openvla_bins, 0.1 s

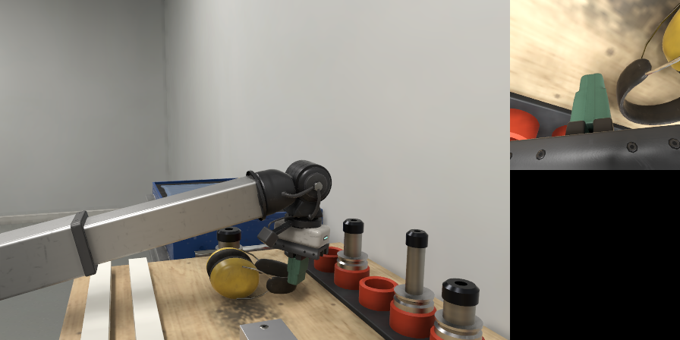R 80 201 804, -9 98 15, -85 -15 51, 0. Camera 369, 0 -99 -14

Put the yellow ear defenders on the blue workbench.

128 121 133 128 132 125 84
